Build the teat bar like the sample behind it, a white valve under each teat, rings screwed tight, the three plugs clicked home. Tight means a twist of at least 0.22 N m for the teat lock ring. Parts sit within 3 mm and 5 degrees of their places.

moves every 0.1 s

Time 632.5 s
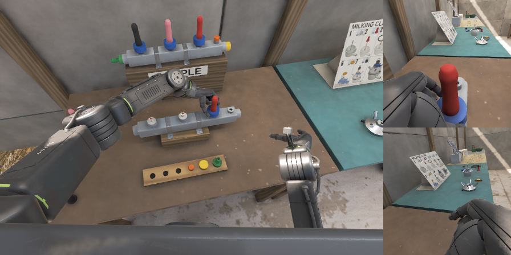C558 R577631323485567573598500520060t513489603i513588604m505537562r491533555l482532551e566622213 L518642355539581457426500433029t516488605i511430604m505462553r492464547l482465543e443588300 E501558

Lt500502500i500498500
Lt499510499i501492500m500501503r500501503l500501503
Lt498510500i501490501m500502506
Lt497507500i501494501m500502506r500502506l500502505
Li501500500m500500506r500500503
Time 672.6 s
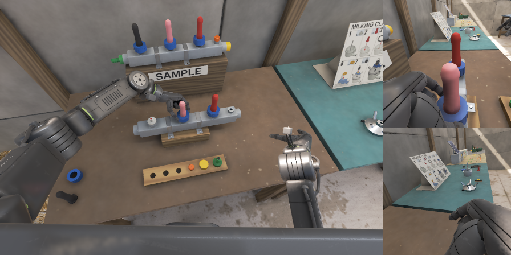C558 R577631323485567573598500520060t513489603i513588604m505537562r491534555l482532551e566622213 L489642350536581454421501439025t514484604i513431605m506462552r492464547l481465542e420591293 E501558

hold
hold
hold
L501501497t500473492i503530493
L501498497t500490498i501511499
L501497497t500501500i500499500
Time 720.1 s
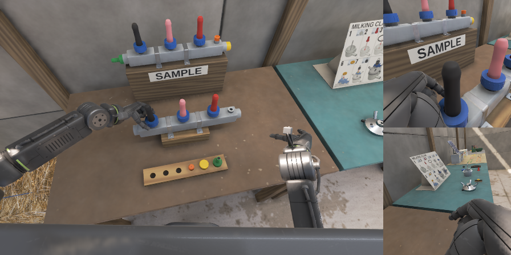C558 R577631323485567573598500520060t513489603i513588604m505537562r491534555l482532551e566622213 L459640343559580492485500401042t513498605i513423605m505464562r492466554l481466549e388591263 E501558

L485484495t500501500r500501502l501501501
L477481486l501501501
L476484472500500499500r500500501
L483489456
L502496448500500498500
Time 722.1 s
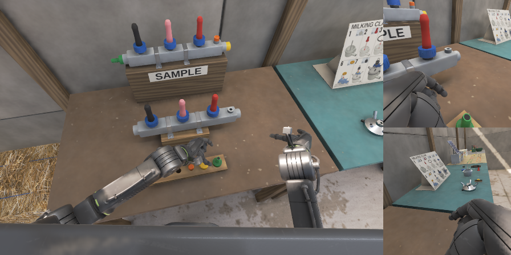C558 R577631323485567573598500520060t513489603i513588604m505537562r491534555l482532551e566622214 L515652314565576491486500401043t513499605i512423605m505464562r492466555l482467550e421620251 E501558

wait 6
L499499499
hold
L499499499
L499499499
hold
hold
L503503498t500497500i500505500
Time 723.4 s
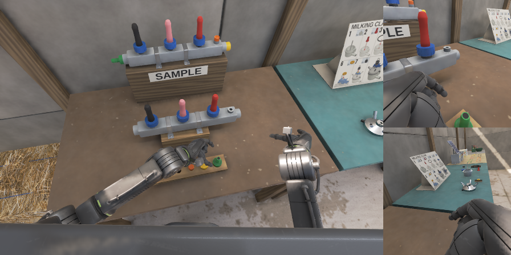C558 R577631323485567573598500520060t513489603i513588604m505537562r491534555l482532551e566622214 L516653314565576491486500401043t513499605i512423605m505464562r492466555l482467550e423621250 E501558

L506507498
L509510497t500497500i500505500
L509511497t500497500i500505500
L509513497t500497500i500505500
L508513497500500499500t500497500i500505500
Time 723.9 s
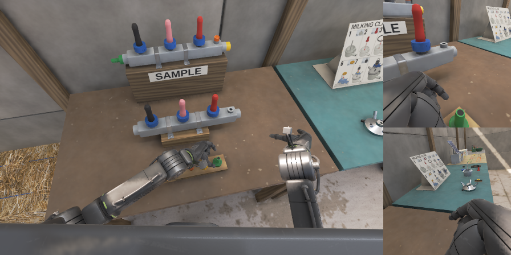C558 R577631323485567573598500520060t513489603i513588604m505537562r491534555l482532551e566622214 L519657313565576491486500401035t513494605i512431605m505464562r492466555l482467550e426622250 E501558

L508514498t500497500i500505500
L507514498t500497500i500505500
L506512498t500497500i500505500
L504510498t500496500i500505500
L503509498t500496500i500505500
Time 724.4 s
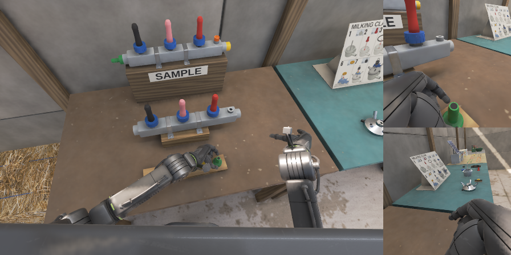C558 R577631323485567573598500520060t513489603i513588604m505537562r491534555l482532551e566622214 L522662313565575491486500401027t513490605i513438605m505464562r492466555l482467550e429623249 E501558

L502508498t500496500i500505500
L501506498t500496500i500505500
L500504499t500495500i500505500
L500502499t500495500i500505500
L500502499t499495500i500505500
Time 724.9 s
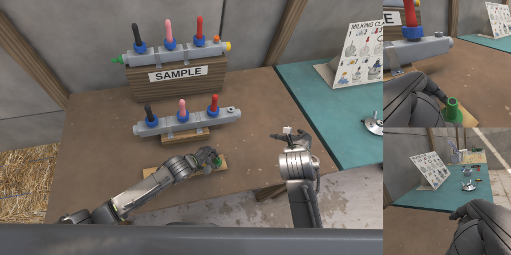C558 R577631323485567573598500520060t513489603i513588604m505537562r491534555l482532551e566622214 L522665313565575491486500401017t513484605i513445605m505464562r492466555l482467550e430623249 E501558

L500501499t500495500i501506500
Lt500494500i500499500
Lt500494500i500499500
Lt500494500
Lt500494500
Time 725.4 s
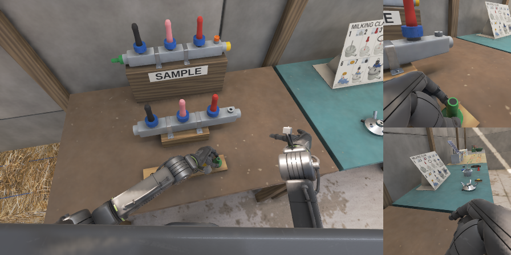C558 R577631323485567573598500520060t513489603i513588604m505537562r491534555l482532551e566622214 L522665313565575491486500401008t513476605i513446606m505464562r492466555l482467550e431623249 E501558

Lt500494500
Lt500498499i500503499
Lt501482493i503521492m500500499r500500499l500500499
L499496499t504467482i507536480m500500497r500500497l500500498
L499489499t507457470i510542469l501500498
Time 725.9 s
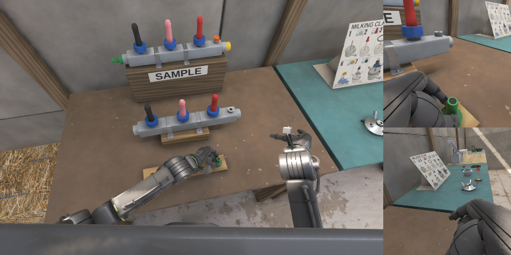C558 R577631323485567573598500520060t513489603i513588604m505537562r491534555l482532551e566622214 L522665313565575491486500401003t513472604i513448605m505464561r492466554l482467549e431623249 E501558

L499482499t507458471m500500497l501500498
L500476499t507459472m500500497r500500498l501500498
L494470501498498499500t507461474r500500498
L483463504496495497500t507463475m500500497r500500498l500500498e483496503
L467462506493492495500
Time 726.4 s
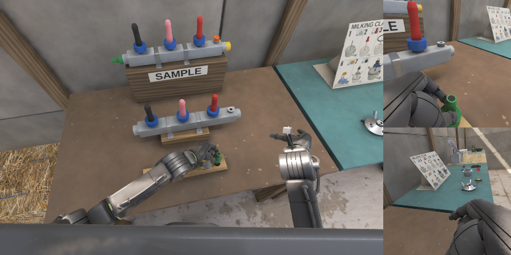C558 R577631323485567573598500520060t513489603i513588604m505537562r491534555l482532551e566622214 L521655313566574491489499401001t513468603i513446605m505463556r492466551l483467546e428622249 E501558

L450467506491488494500m500500498r500500498l500500498
L438475504489486493500
L431483502487484494500m500499498r500499498l500499498
L430489499484484494500
L433493497483484493500e454476482
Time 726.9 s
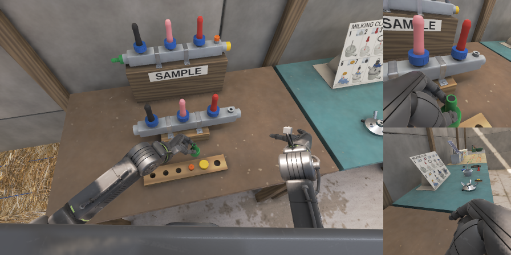C558 R577631323485567573598500520060t513489603i513588604m505537562r491534555l482532551e566622214 L497645315574567493507483402001t513468603i513446605m505463553r492466548l482466544e411617243 E501558

L437496497483484492500e455473483
L441497496484485490500r499499499l500499500e458472483
L445499496485486488500
L450500496486486485500
L454501496487486483500
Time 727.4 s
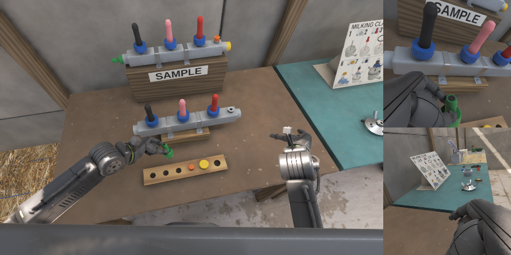C558 R577631323485567573598500520060t513489603i513588604m505537562r491534555l482532551e566622214 L474644314584554496522459412001t513468603i513446605m505462553r491465548l482465543e394606236 E501558

L458502497489486482500
L461502497490486482500
L463503498491485482500
L465504498492485481500
L467504499493485481500
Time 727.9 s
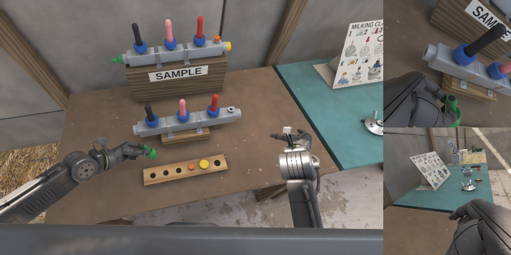C558 R577631323485567573598500520060t513489603i513588604m505537562r491534555l482532551e566622214 L458644313595530508525440424001t513468603i513446605m505462553r491465548l482465543e385595231 E501558

L467505501494484481500
L468505502494483482500
L469506503495483482500
L470506503495483481500
L471506504495482481500
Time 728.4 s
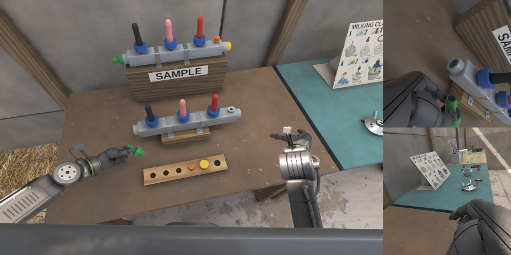C558 R578631323485567573598500520060t513489603i513588604m505537562r491534555l482532551e566622214 L445646315596506528524428435001t513468603i513446605m505462553r491465548l482465543e385594224 E501558

L471506506495482481500
L472507509495482482500
L473509512495482482500
L474511515495482482500
L476512520494482482500
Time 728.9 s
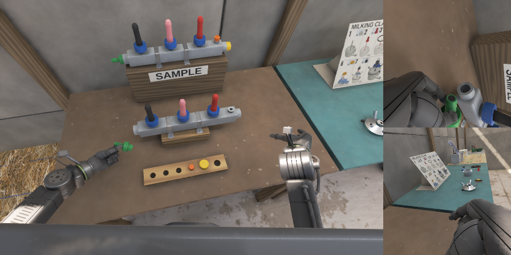C558 R577631323485567573598500520060t513489603i513588604m505537562r491534555l482532551e566622214 L433648320585485551518418446001t513468603i513446605m505462553r491465548l482465543e395604217 E501558

L479513526494482483500
L484515533493483483500
L493515535494484485500
L504512531494487488500t506464476r500499499
L510508522496491492500
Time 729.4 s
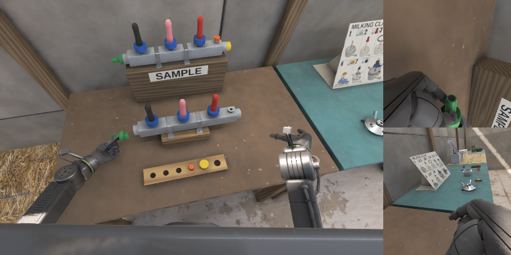C558 R577631323485567573598500520060t513489603i513588604m505537562r491534555l482532551e566622214 L427654333566473570510410457001t513468603i513446605m505462553r491464547l482465543e403612224 E501558

hold
hold
hold
hold
L501499500
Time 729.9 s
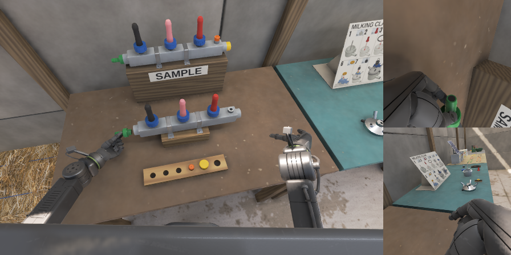C558 R577631323485567573598500520060t513489603i513588604m505537562r491534555l482532551e566622214 L429655336562472574508409459001t512468603i513446605m505462553r491464547l482465543e404613227 E501558

L502498500500499500500
L504497500500498500500
L506496500500498500500
L507496500500498500500
L507497501
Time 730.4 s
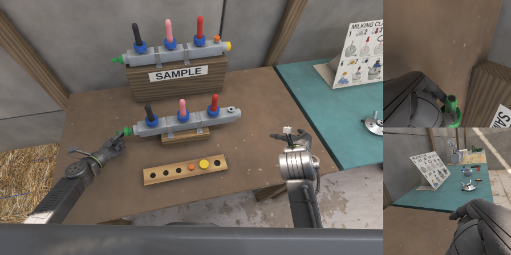C558 R577631323485567573598500520060t513489603i513588604m505537562r491534555l482532551e566622214 L430654337560472575509409459001t512468603i513446605m505462553r491464547l482465543e404613226 E501558

L508498501
L508499501
L508499501
L508499500
L508499500
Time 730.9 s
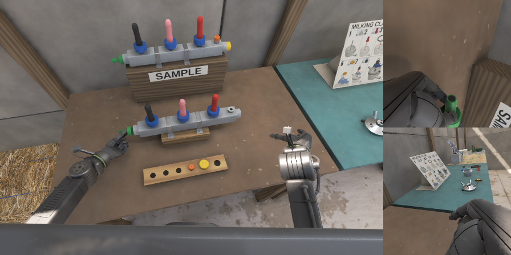C558 R577631323485567573598500520060t513489603i513588604m505537562r491534555l482532551e566622214 L433654337560472575509409459001t512468603i513446605m505462553r491464547l482465543e404613227 E501558

L508499500
L508499501
L508499501
L508499501t508465477i511544469
L510499501
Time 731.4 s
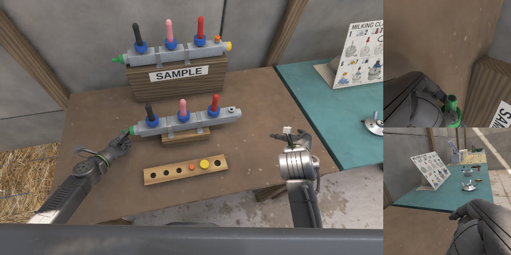C558 R578631323485567573598500520060t513489603i513588604m505537562r491534555l482532551e567622214 L436654338559472576509409459001t513468603i513446605m505462553r491464547l482465543e405613227 E501558

L512499501
L514498502
L515498502
L517498502t505462473i510543470
L519497503
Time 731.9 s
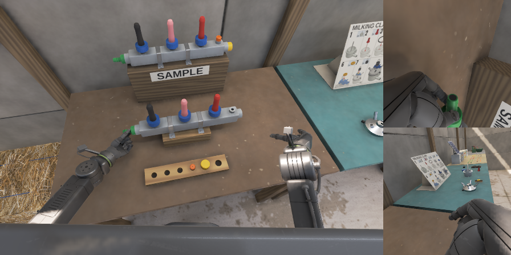C558 R578630324485567573598500520060t513489603i513588604m505537562r491534555l482532551e568622214 L438654338558473576511409459001t515468603i514446604m505462553r491464547l482465543e407614228 E501558

L521497504
L523497504
L503498501500501499500 B500500500
hold
hold
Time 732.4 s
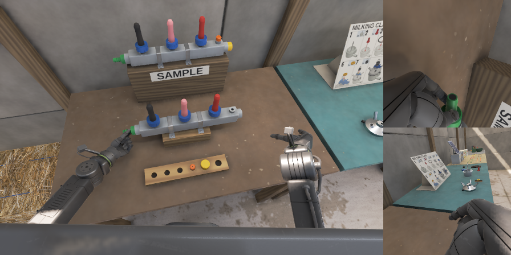C558 R579631323485567573598500520060t513489603i513588604m505537562r491534555l482532551e568622214 L437654338558473577511409460001t515468603i514446604m505462553r491464547l482465543e405613228 E501558

hold
hold
hold
L502498500501502498500
L499498499
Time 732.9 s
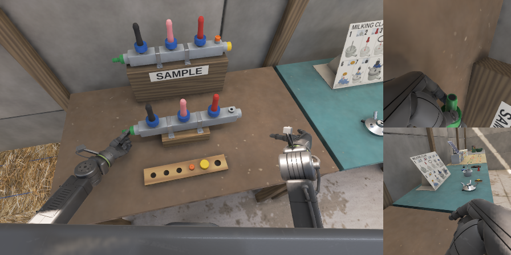C558 R578631323485567573598500520060t513489603i513588604m505537562r491534555l482532551e567622214 L436654338559472576510409459001t514467603i513445604m505462553r491464547l482465543e405613228 E501558

L497498499
L495499499
L495499498
hold
L495500499500500500500
L496500499
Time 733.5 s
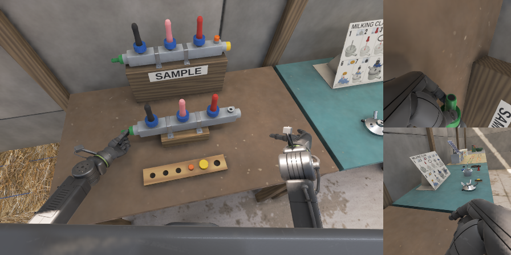C558 R577631323485567573598500520060t513489603i513588604m505537562r491534555l482532551e565622214 L435653337559472575509409459000t514466603i512444605m505462553r491464547l482465543e405614227 E501558

hold
hold
R487503496500498500500t500505501i500495501e509497495 Lt503480490i505527490
R474508491500494500500t500511501e509495489 Lt500501500i500501500
R458514486499489499500t500508501i500495501e505493482 Li500499500
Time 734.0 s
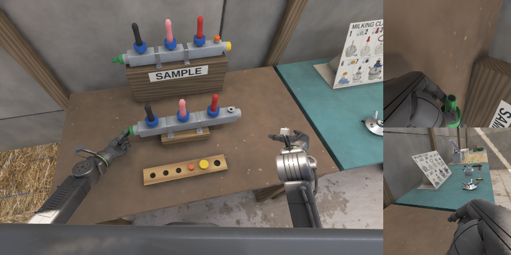C558 R574632323483567572597500522052t513494604i513582606m505537562r491534555l482532551e567621212 L435654337560472575509409459002t514468603i512444605m506463553r491464547l482465543e405614227 E501558

R446518481499484499500t500506500i500499499e499492477 L496499499t500501499i500498499
R439520479499480499500i500501499e499491476 Li500498499
R437521478498477499500i500503498e502491478 L498500498t500502500i500498500
R438522479498476499500i500503498e506492483 L495502493t500513501i500493500m500501503r500502502l500500501
R439522480498475499500i500503498 L491503487t500515502m500500505r500503503l501502503
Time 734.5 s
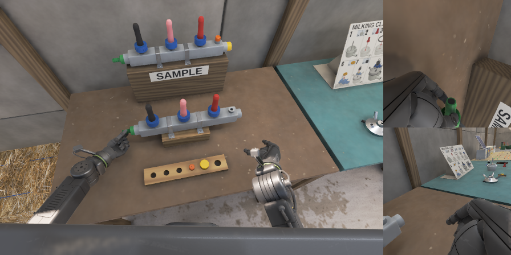C558 R551640315467569564588499547044t513500604i513577607m505537562r491533555l482532551e568618204 L434654337559472575509409459009t513472603i512439605m505463554r491464547l482465543e405614227 E501558

R438523480498474499500t500501500i500506498 L485500479t499511501i500497500m500500505r500500504l500502505
R437523480498475499500t500517500i500491501m500500499r500500499l500501499 L481492474i500501501m500500505r500500503l500501503
R438524481498477500500t500499500i500506498m499500500r500501500e501500501 L482475477i501503500m500500504r500500502
R442525483498480500500t500496500i500505498m500500501e497503504 L486458484m500500503r500500502l501500501
R453524489499485500500m500500501r500500501e495504507 L492447493i500502500m500500502r500500502
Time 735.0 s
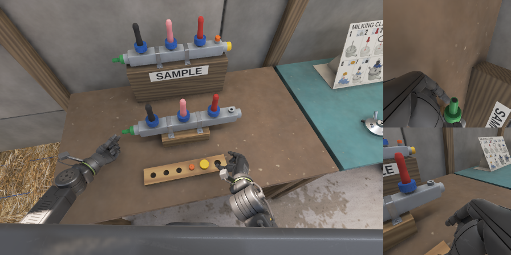C558 R525650307450571548569499573040t513504605i513576607m505537562r491534555l482533550e568617203 L427648329559472576509409459020t512483604i513438605m505463561r492466552l482467547e400608218 E501558

R466521495499489500500i500505498e493505508 L496445497l500500501
R480515498t500499500i500504498e495504506 L498453498r500500502l500500502
Ri500503498 L498464497
Rt500510500i500498500m500500499r500500499 L499478497
Rt501534496i501472499m500500497r500500498l500500499 Lr500500501
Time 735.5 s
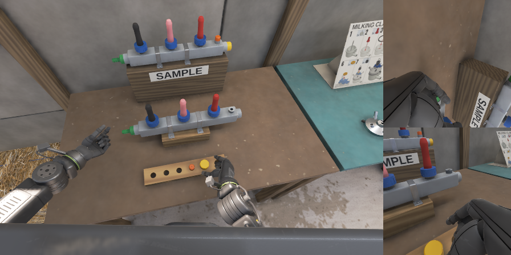C558 R516656305445572543562500579042t513502605i513576607m505537563r492534556l482533550e566619204 L425631328559472576509409459020t512483604i512438605m506463562r492466555l482467550e386594218 E501558

Rt504554484i504450488r500500497l501500498 L501495499
Rt500489500i500516497m500500501r500500501l500500501
Ri498529499
Rt499487504i498510499l500500501
Rt499501499i499493497
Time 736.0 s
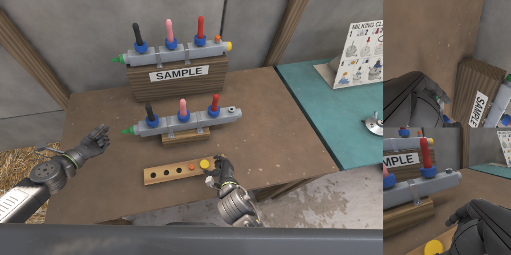C558 R516656305445572543562500579032t513509606i513571607m505537562r492534556l482533550e566619204 L425630327559472575509409459020t512483604i512438605m506463562r492466555l482467550e386593218 E501558

Rt500502499i500496499
R502500500t500490500i500511500
Rt500484500i500516500
hold
R502500500
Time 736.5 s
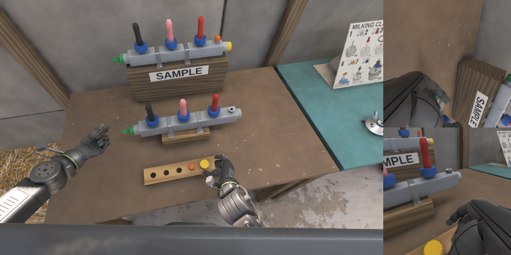C558 R516656305445572543562500579041t512503605i513576605m505537563r492534556l482533550e566619205 L425630328559472575509409459020t512483604i512438605m506463562r492466555l482467550e386593218 E501558

hold
R501500500
hold
R499504502t500504500i500495500
R495511506
R492519510t500504500i500495500e491506512
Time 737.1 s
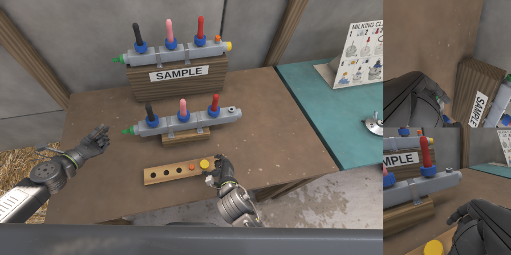C558 R516657306445572543562500579041t513502605i513574605m505537563r492534556l482533550e565619205 L425630328559472575509409459020t512483604i512438605m506463562r492466555l482467550e386593218 E501558

R490524511t500504500i500495500e494507518
R491524510t500504500i500495500e498507519 L501500500
R493522507i500495500e501505517
R496517504t500503500i500495500e503504513
R498511502t500503500i500495500e505502510
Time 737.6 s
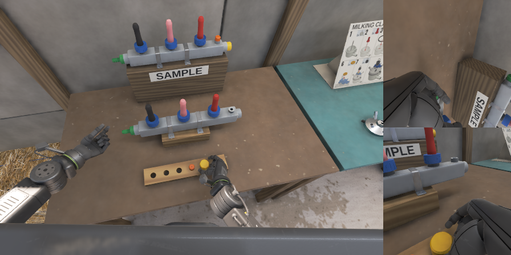C558 R512667310445572543562500579032t512507605i513567605m505537563r492534556l482533550e564622212 L425630328559472575509409459020t512483604i512438605m506463562r492466555l482467550e386593217 E501558

R500506501t500504500i500495500e505501507
R501503500t500504500i500495500
Rt500504500i500495500
Rt500504500i500495500
Rt500505500i500495500
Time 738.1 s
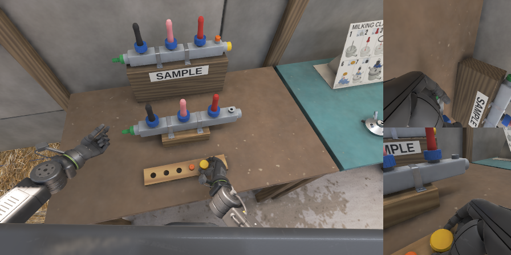C558 R512668310445572543562500579023t513513605i513560605m505537563r492534556l482533550e565622214 L425630328559472575509409459020t512483604i512438605m506463562r492466555l482467550e386593217 E501558

Rt500505500i499500500
Rt500501500i500498500
Rt502519496i503481494m500500498r500500498l500500499
Rt503535487i506464483m500500497l500500498
Rt506546477i509457473r500500497l501500498
R501498500i508458473m500500497l501500498
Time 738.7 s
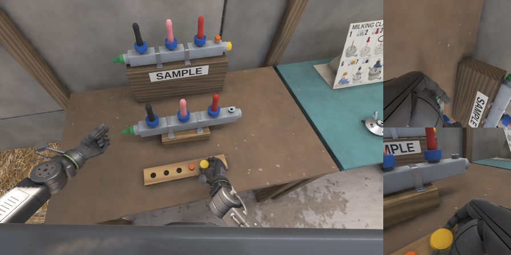C558 R512668310445572543562500579018t512517604i513558605m505537560r492534554l482533548e565622213 L425630328559472575509409459020t512483604i512438605m506463562r492466555l482467550e386593217 E501558

R501493500t506545477i508457472r500500498l501501498
R501486500t506543478m500500497r500500498
R501479499t505541478i509453471r500500498l500500498
R503475501500500501500
R515476510497501506500t505540479m500500498r500500498l500500498
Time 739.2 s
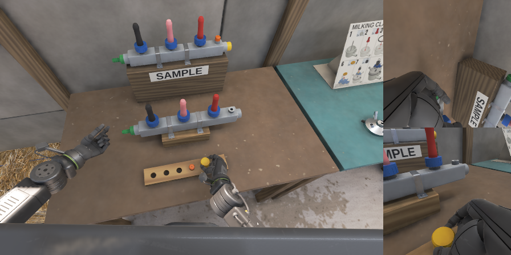C558 R512663310445572543562500579016t512521603i513562605m505537557r492534551l482534545e567622213 L425630328559472575509409459020t512483604i512438605m506463562r492466555l482467550e386593218 E501558

R528480520495503511500e530497519
R538486526492505516500
R542490528490506520500t506539480i509451470m500500498r500501498l500501499
R542494526489506521500
R541496523489506522500 L501499499
